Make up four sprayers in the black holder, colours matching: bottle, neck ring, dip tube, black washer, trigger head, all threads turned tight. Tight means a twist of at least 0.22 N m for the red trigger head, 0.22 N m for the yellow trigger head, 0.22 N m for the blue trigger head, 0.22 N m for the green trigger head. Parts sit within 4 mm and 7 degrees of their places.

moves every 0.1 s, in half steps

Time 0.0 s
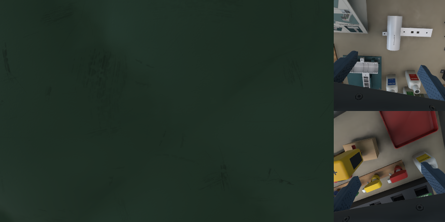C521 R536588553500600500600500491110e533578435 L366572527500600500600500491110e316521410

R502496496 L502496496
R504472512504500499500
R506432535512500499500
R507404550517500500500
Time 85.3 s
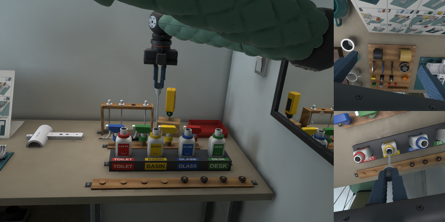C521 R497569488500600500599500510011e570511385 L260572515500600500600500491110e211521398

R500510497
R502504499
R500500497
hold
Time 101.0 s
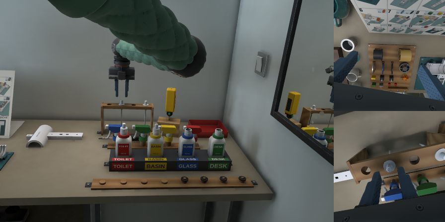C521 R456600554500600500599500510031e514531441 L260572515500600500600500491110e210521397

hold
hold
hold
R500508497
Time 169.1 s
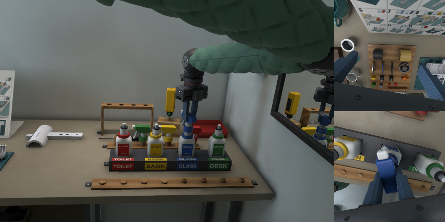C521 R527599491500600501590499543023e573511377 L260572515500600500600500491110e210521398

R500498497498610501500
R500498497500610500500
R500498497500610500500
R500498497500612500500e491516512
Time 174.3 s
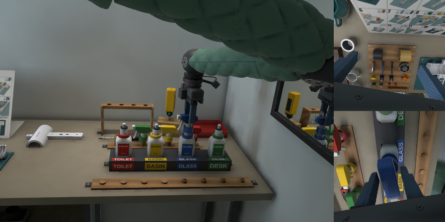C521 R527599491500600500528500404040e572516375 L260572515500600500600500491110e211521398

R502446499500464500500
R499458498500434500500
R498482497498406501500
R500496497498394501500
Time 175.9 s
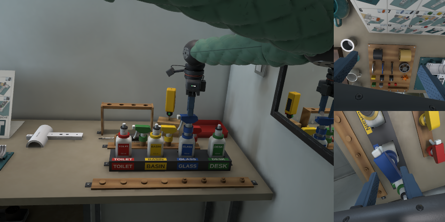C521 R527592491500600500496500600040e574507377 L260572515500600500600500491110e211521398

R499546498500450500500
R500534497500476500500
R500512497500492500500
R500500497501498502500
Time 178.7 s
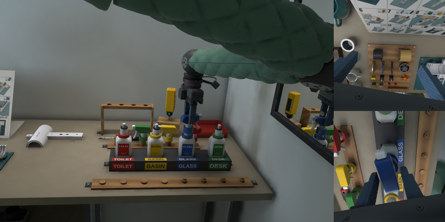C521 R527599491500600500528500404040e572517375 L260572515500600500600500491110e211521398

R502448499500464500500
R500458497500434500500
R500480497501406502500
R500496497500396500500
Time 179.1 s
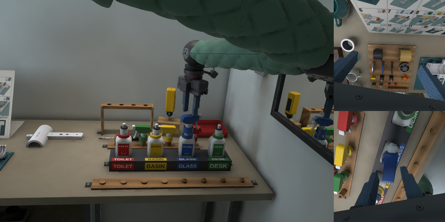C521 R527592491500600500569500428040e573513375 L260572515500600500600500491110e210521398

R500498497500394500500
R499498498500394500500e496494518
R500496500500394500500
R502496499500392500500
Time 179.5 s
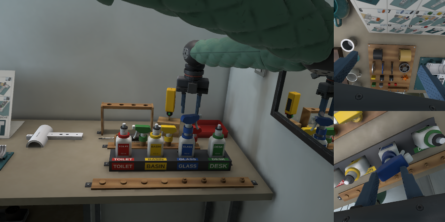C521 R527592492500600500600500500040e574511376 L260572515500600500600500491110e211521398

R500498497500394500500
R500496497500394500500
R500496497500394500500e496496518
R500498497500392500500
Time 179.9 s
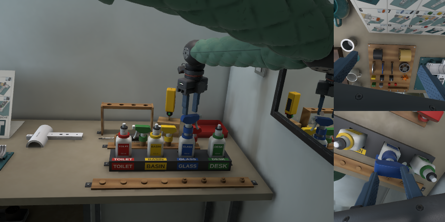C521 R527592491500600500569500573040e574509376 L260572515500600500600500491110e211521398

R500498497500394500500
R500500497500394500500
R500506497500398500500
R500526497500424500500
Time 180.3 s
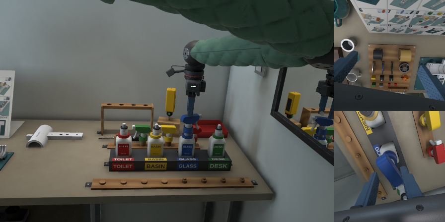C521 R527593491500600499497501600040e574508377 L260572515500600500600500491110e211521398

R500544497502450499500e488518521
R500534497502476499500e490514520
R500514497500496500460e492510516
R499500498501522502500e494508512
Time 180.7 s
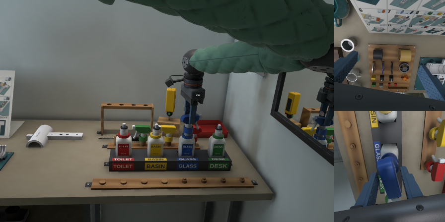C521 R527600491500600500474500597040e573510378 L260572515500600500600500491110e211521398

R499498498501550502500
R500496497500578500500
R500496497500596500500
R500498497500602500500
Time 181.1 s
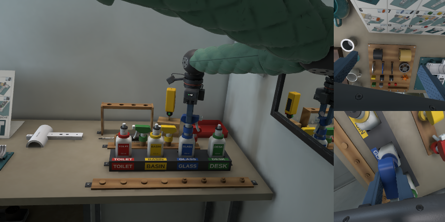C521 R527600491500600500527500596023e573511377 L260572515500600500600500491110e210521398

R500498497500606500500
R500498497500606500500e492512513
R500498497498604501500
R500498497498608501500
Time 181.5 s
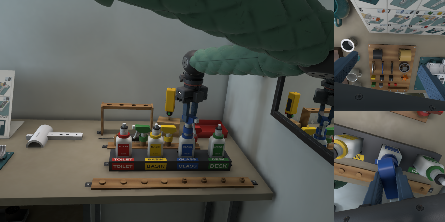C521 R527600491500600501588500548023e573513376 L260572515500600500600500491110e210521398

R499498498500608500500
R500498497500604500500
R500498497498606501500e491516512
R500498497498604501500
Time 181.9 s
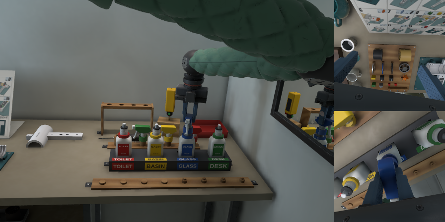C521 R527600491500600500595500469023e572515376 L260572515500600500600500491110e211521398

R500498497500606500500
R500498497500606500500e491516512
R500498497500600500500
R500496497500568500500
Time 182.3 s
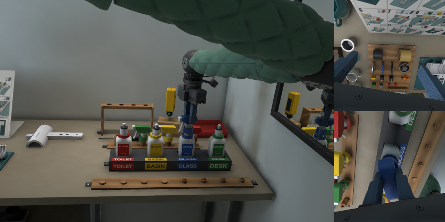C521 R527600491501600500545500411023e572517375 L260572515500600500600500491110e211521398

R500496497500530500500
R500496497498516501500
R500498497500514500500
R500498497500514500500
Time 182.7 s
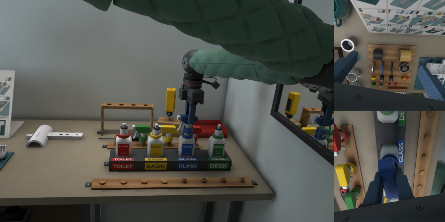C521 R527600491500600500528500404023e572518375 L260572515500600500600500491110e211521398

R500498497500514500500
R499496498500514500500
R499496498500514500500
R500498497500514500500
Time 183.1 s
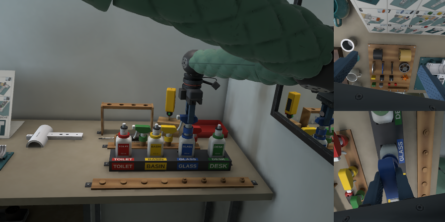C521 R527600491501600500518500402023e571518375 L260572515500600500600500491110e211521398

R500498497501514502500
R500498497501514502500
R499498498500514500500
R499498498500512500500
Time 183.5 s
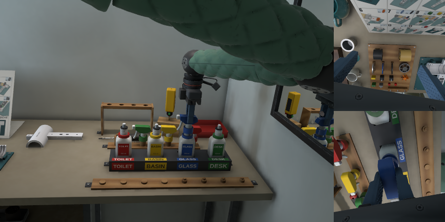C521 R527600491501600500509500400023e571519375 L260572515500600500600500491110e211521398

R500498497500496500500
hold
hold
hold
hold
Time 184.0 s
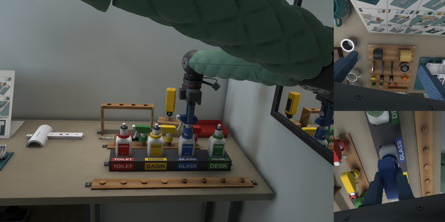C521 R527600491500600500511500401023e571519375 L260572515500600500600500491110e211521398

R502496499500500500519
hold
hold
hold
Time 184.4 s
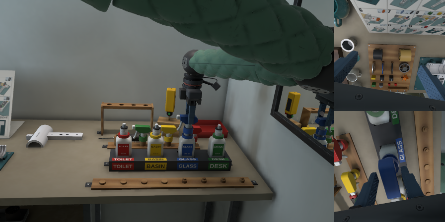C521 R527600491500600500511500401042e571519375 L260572515500600500600500491110e211521398

R500484497500492500500
R500458497500478500500
R500448497500454500500
R499468496500422500500
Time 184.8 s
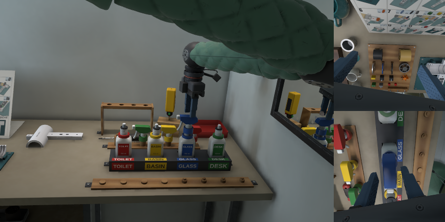C521 R527592491500600500537500407042e572516374 L260572515500600500600500491110e211521398

R500488497500400500500
R502496499500392500500e497492517
R502496499498392501500
R499494498498390501500
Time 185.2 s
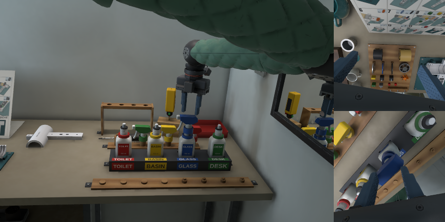C521 R527592491500600500593500463042e573513375 L260572515500600500600500491110e211521398

R499494496500390500500
R500492497500390500500
R500494497500392500500
R500496497500390500500e496494518
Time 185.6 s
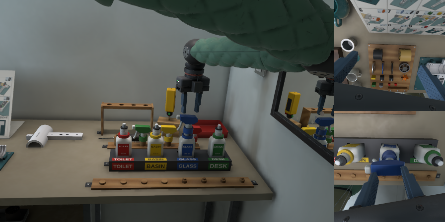C521 R527591491500600500590500544042e573512375 L260572515500600500600500491110e210521398

R500494503500402500504
R493484515500432500500
R482480536500454500500
R470482567500462500500
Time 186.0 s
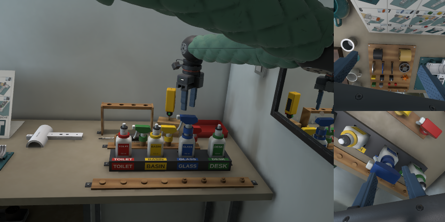C521 R524588497500600500558500581046e572511380 L260572515500600500600500491110e211521398

R459496587500462500500
R456514592500462500500
R458532588500462500500e439534599
R464552579502462499500e437534591
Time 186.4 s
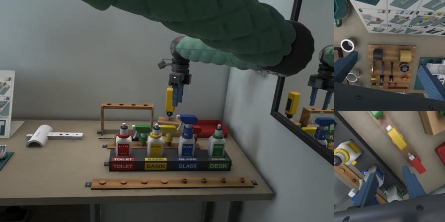C521 R515593518500600499532501595046e562517398 L260572515500600500600500491110e211521398

R471570561502462499500e440538577
R481582539502464499500
R491578522503464500500
R499558508503462500500
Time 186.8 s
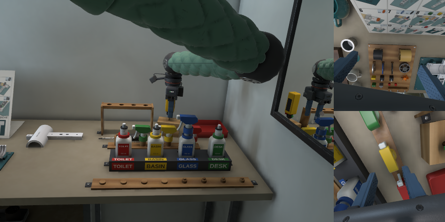C521 R511610526500600499504501600046e553524409 L260572515500600500600500491110e210521397

R502538499500466500500
R503520498500480500500
R502510499503490500500
R500504497
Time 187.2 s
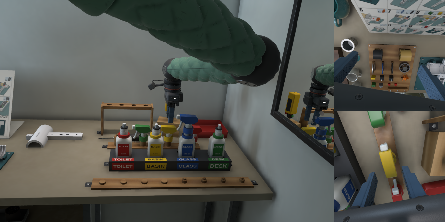C521 R511615526500600500489500599046e551526410 L260572515500600500600500491110e210521397

R500502497500500500500
hold
hold
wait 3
R503498498
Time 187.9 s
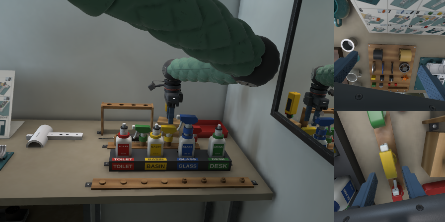C521 R511615526500600500490500599046e551527410 L260572515500600500600500491110e210521397

R505498496
hold
hold
hold
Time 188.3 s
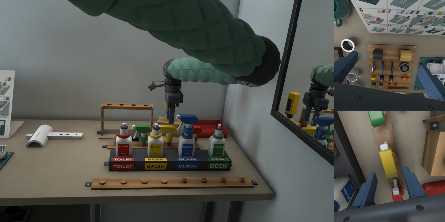C521 R511615526500600500490500599046e551527409 L260572515500600500600500491110e210521397

R500514497
R500532497
R499546498
R502546499
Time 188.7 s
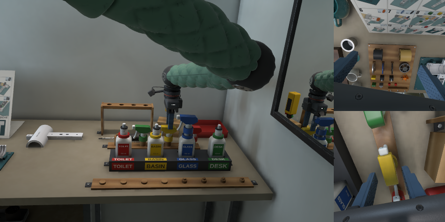C521 R511622526500600500490500599046e549530410 L260572515500600500600500491110e210521397

R503534498
R503516498
R500504497
hold
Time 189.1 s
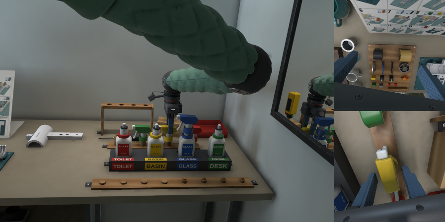C521 R511627526500600500490500599046e548532410 L260572515500600500600500491110e210521397

R500498497501498502460
R500498497500500500460
R502498499500500500460
R502498499500500500475
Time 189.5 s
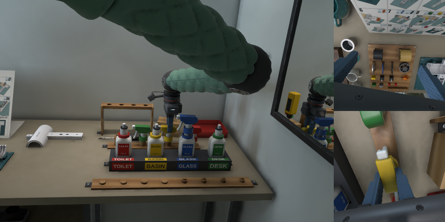C521 R511627526500600500489500599023e547532410 L260572515500600500600500491110e210521397

R503496498
R502482496
R500464497e498486511
R498450491501498502500e506480508
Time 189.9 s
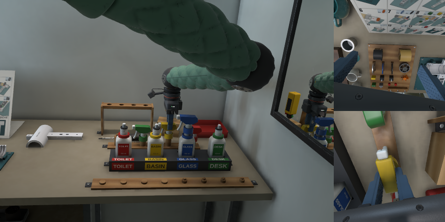C521 R511622526500600500489500599023e549530410 L260572515500600500600500491110e210521397

R497440482500496500500
R490432463500494500500
R481420444500492500500
R479418434498492501500
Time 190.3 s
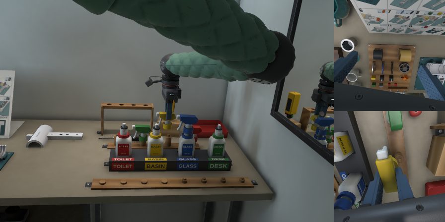C521 R508607517501600500484500599023e556523404 L260572515500600500600500491110e210521397

R476418431498492501500
R477420428498492501500
R476420426498492501500e529464469
R474422425498492501500
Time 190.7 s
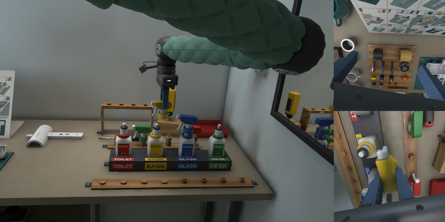C521 R502589501500600500478500598023e565515394 L260572515500600500600500491110e210521397

R474426425500492500500
R479444434500492500500
R481462447498492501500
R490486470
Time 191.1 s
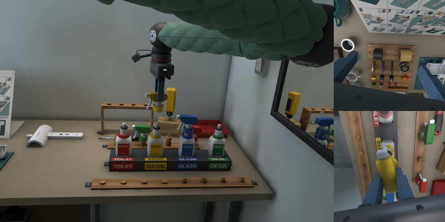C521 R497579489500600500473500596023e570509386 L260572515500600500600500491110e210521398

R499504488498498501500
R500508497
R502506499
hold
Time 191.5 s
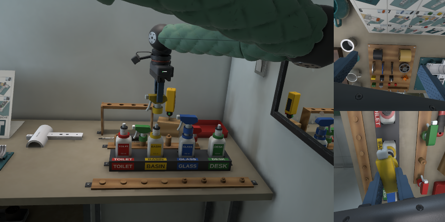C521 R497581488500600499472501596023e570510386 L260572515500600500600500491110e211521398

hold
hold
hold
R500516497
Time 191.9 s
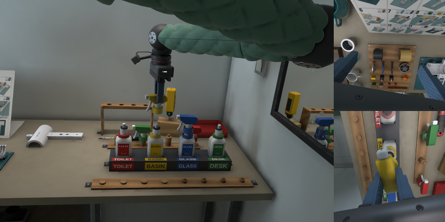C521 R497581488500600500472500596023e570510385 L260572515500600500600500491110e210521398

R500534497
R500548497
R502552499
R502542496
